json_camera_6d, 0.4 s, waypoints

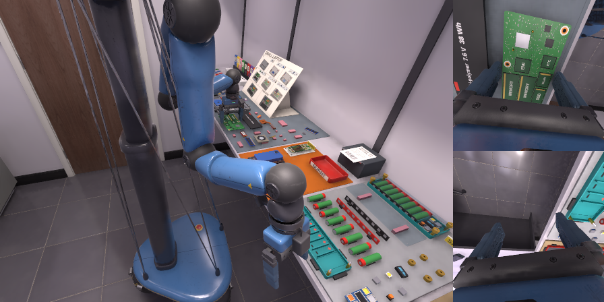R 139 261 522, 13 90 41, 78 -35 52, 94. L 25 -168 1214, -3 81 58, -95 16 -28, 94. Base. Camera 602, 3 -81 -59
{"right": {"position": [0.139, 0.261, 0.522], "rotation": [-0.616, -0.251, 0.747, 0.777, -0.351, 0.522], "gripper": 0.094}, "left": {"position": [0.025, -0.168, 1.214], "rotation": [0.319, 0.562, -0.763, -0.947, 0.164, -0.276], "gripper": 0.094}, "base": [0.000, 0.000, 0.000]}

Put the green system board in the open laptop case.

{"right": {"position": [0.139, 0.261, 0.522], "rotation": [-0.616, -0.251, 0.747, 0.777, -0.351, 0.522], "gripper": 0.094}, "left": {"position": [0.025, -0.164, 1.217], "rotation": [0.320, 0.562, -0.763, -0.947, 0.164, -0.276], "gripper": 0.094}, "base": [0.000, 0.000, 0.000]}
